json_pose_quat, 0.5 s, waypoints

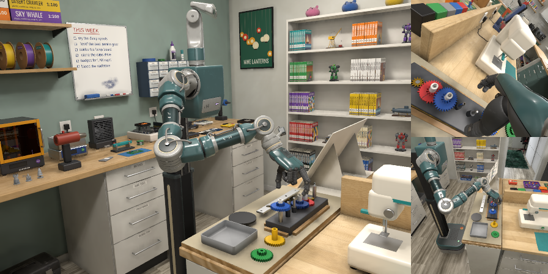R 548 -157 137, -1 0 -100, 100 -9 -1, 81, tips 15 -1 124, 24 95 125, 6 95 125, -10 40 65, -22 39 59. Base. Camera 990 -1192 550, -59 78 -20, 80 60 -5
{"arm": {"position": [0.548, -0.157, 0.137], "rotation": [0.004, -0.737, -0.676, 0.006], "gripper": 0.081, "thumb": [0.015, -0.001, 0.124], "index": [0.024, 0.095, 0.125], "middle": [0.006, 0.095, 0.125], "ring": [-0.010, 0.040, 0.065], "little": [-0.022, 0.039, 0.059]}, "base": [0.000, 0.000, 0.000]}

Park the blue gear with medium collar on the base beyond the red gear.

{"arm": {"position": [0.554, -0.097, 0.121], "rotation": [0.004, -0.738, -0.675, 0.005], "ring": [-0.010, 0.040, 0.066], "little": [-0.021, 0.039, 0.059]}}
